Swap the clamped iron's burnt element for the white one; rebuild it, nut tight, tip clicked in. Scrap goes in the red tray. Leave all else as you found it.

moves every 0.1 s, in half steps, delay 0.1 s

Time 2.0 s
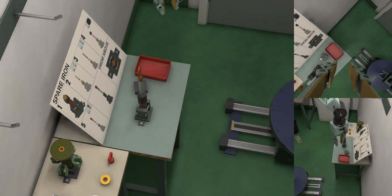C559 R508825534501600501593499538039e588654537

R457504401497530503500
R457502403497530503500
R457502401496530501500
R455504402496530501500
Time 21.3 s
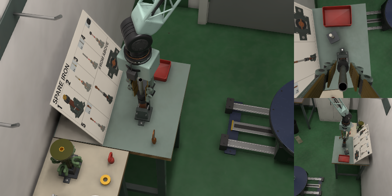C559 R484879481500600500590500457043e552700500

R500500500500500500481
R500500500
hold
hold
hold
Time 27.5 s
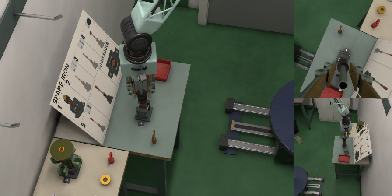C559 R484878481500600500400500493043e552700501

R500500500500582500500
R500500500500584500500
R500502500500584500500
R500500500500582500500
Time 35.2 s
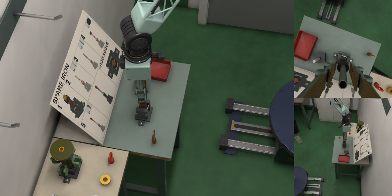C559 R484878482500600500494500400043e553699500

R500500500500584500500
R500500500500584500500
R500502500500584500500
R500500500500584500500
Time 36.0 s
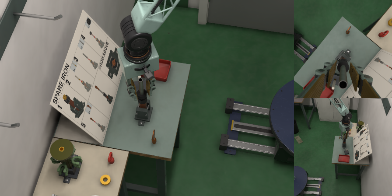C559 R484878482500600500403500474043e553699501

R500500500500584500500
R500500500500584500500
R500502500500582500500
R500500500500582500500
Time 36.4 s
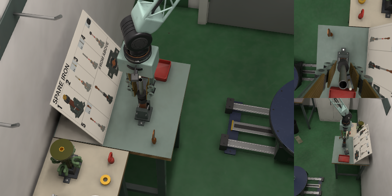C559 R484878482500600500407500536043e553699501

R500500500500584500500
R500500500500584500500
R500500500500582500500
R500502500500582500500
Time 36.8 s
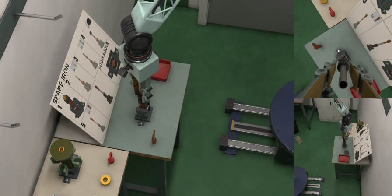C559 R484878482500600500445500584043e553699501

R500500500500582500500
R500500500500582500500
R500500500500584500500
R500500500500584500500
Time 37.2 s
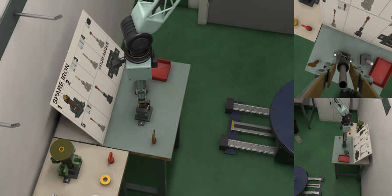C559 R484878482500600500504500600043e553699501

R500500500500582500500
R500500500500582500500
R500500500500582500500
R500502500500584500500
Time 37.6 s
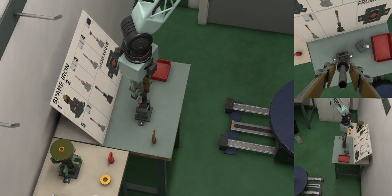C559 R484878482500600500561500579043e553699500

R500500500500584500500
R500500500500582500500
R500500500498582501500
R500500500498582501500
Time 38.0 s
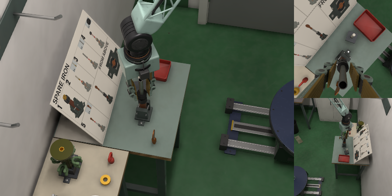C559 R484878482500600500596500528043e553700500

R500500500500582500500
R499500498500584500500
R499502498500574500500
R500500500500542500500
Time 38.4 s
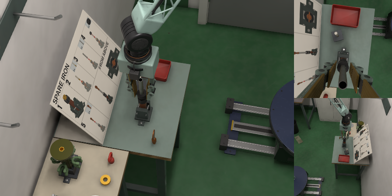C559 R484878481500600500594500467043e553700500

hold
hold
hold
R500500500500498500481
hold
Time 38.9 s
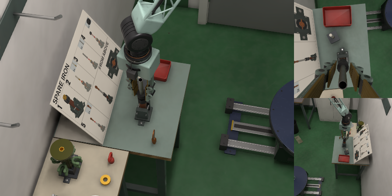C559 R484878481500600500590500457043e553700500

hold
hold
hold
hold
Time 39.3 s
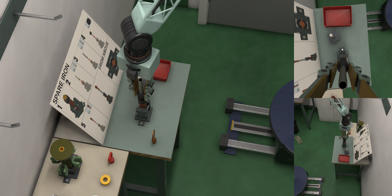C559 R484878481500600500590500457034e553700500

R500500500500490500500
R500500500500460500500
R500500500500430500500
R500500500500418500500
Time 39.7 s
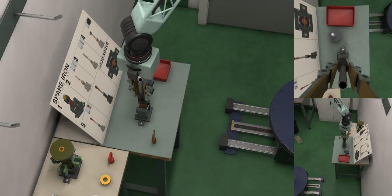C559 R484878481500600500593500463034e553700500

R500500500500418500500
R500500500500418500500
R500500500500418500500
R500498500500418500500
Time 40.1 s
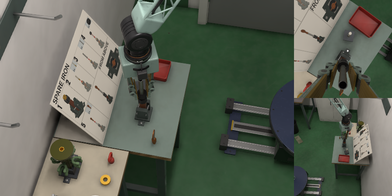C559 R484878481500600500596500530033e553700501

R500498500500416500500
R500498500500416500500
R500498500500418500500
R500498500500418500500
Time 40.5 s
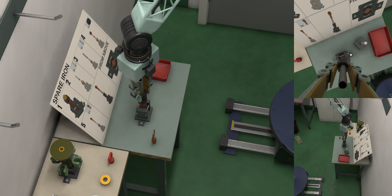C559 R484878481500600500560500580033e553699501

R500498500500418500500
R500498500500418500500
R500498500500418500500
R500498500500416500500
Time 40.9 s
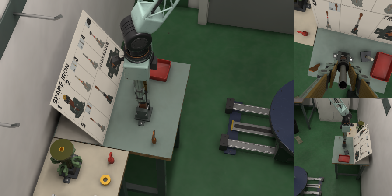C559 R484878482500600500511500599033e553700501

R500498500500416500500
R500496500501418502500
R500496500500418500500
R500496500500430500500
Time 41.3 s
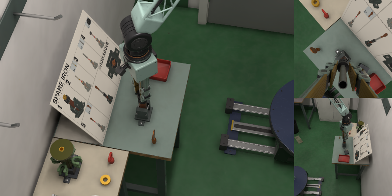C559 R484878482500600500444500583033e553699501

R500500500500462500500
hold
hold
R500502500500500500510
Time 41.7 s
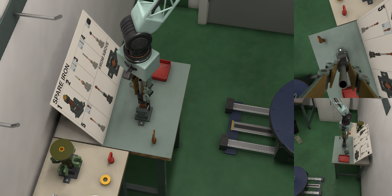C559 R484878482500600500421500561033e553699501

R500504500500500500508
hold
R500496500
R500474500
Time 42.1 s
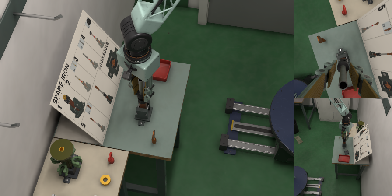C559 R484878481500600500420500561042e553700500

R500452500
R500446500
R500456500
R500478500
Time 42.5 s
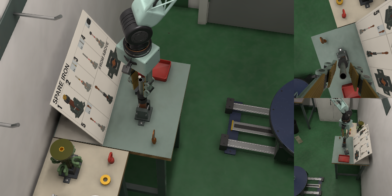C559 R484869481499600500421500561042e556694501

hold
hold
hold
R500500500500500500466
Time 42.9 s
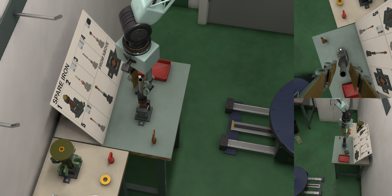C559 R484867481500600500421500561042e557692502

hold
hold
hold
hold
hold
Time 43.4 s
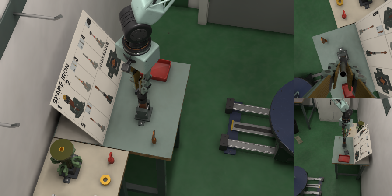C559 R484867482500600500421500561015e557692502

R500494500500502500500
R500472500500514500500
R500446500500526500500
R500432500500532500500
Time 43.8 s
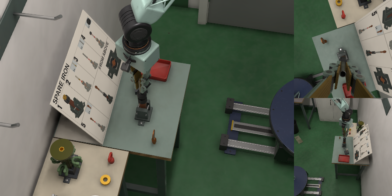C559 R484866481500600500422500562014e558691502

R500432500499534498500
R502432499501534497500
R506434500501534497500
R522448496499536498500
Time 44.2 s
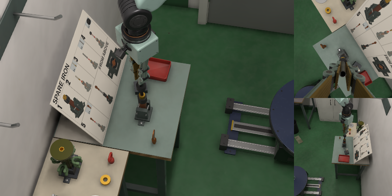C559 R484851481499600500441500581014e564682504

R538466494500536500500
R554486489500538500500
R558502488501538497500
R554520489501538497500
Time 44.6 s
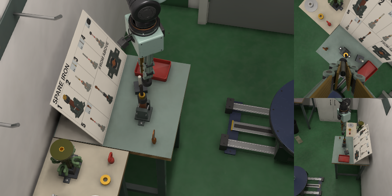C559 R491843480499600500466500594014e572674504

R546532491500536496500
R536540492499536498500
R526546494499538498500
R522550496499538498500
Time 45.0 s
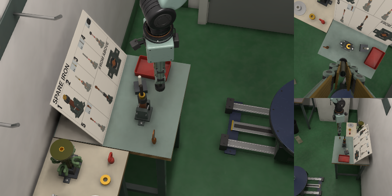C559 R501849478500600500493500600014e573673501

R518558497499538498500
R514566497498538501500
R507570497499538503500
R506576500501536502500
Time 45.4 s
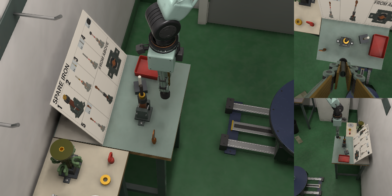C559 R505861477501600500522500597014e568679498

R504580500500536500500
R502582499500538500500
R500578500499538503500
R500576500499538503500
